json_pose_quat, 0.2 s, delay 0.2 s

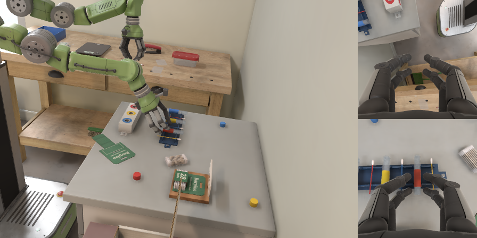R 712 -87 42, 58 0 -82, 0 -100 0, 24, tips 18 -20 147, 18 20 147, -18 21 146, -18 -20 147. L 496 245 176, 8 -14 -99, -97 22 -11, 25, tips 18 21 147, 18 -20 147, -18 -20 147, -18 20 147. Base. Camera 831 -1124 679, -5 87 -50, 99 13 11
{"right": {"position": [0.712, -0.087, 0.042], "rotation": [0.002, 0.953, 0.001, 0.302], "gripper": 0.024, "thumb": [0.018, -0.020, 0.147], "index": [0.018, 0.020, 0.147], "middle": [-0.018, 0.021, 0.146], "ring": [-0.018, -0.020, 0.147]}, "left": {"position": [0.496, 0.245, 0.176], "rotation": [0.013, 0.618, -0.782, 0.077], "gripper": 0.025, "thumb": [0.018, 0.021, 0.147], "index": [0.018, -0.020, 0.147], "middle": [-0.018, -0.020, 0.147], "ring": [-0.018, 0.020, 0.147]}, "base": [0.000, 0.000, 0.000]}

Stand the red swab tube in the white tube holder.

{"right": {"position": [0.713, -0.088, 0.043], "gripper": 0.011, "thumb": [0.018, -0.014, 0.147], "index": [0.018, 0.012, 0.147], "middle": [-0.018, 0.016, 0.146], "ring": [-0.018, -0.014, 0.146]}, "left": {"rotation": [0.013, 0.617, -0.783, 0.078], "gripper": 0.026, "index": [0.018, -0.021, 0.147], "middle": [-0.018, -0.021, 0.147], "ring": [-0.018, 0.021, 0.147]}}
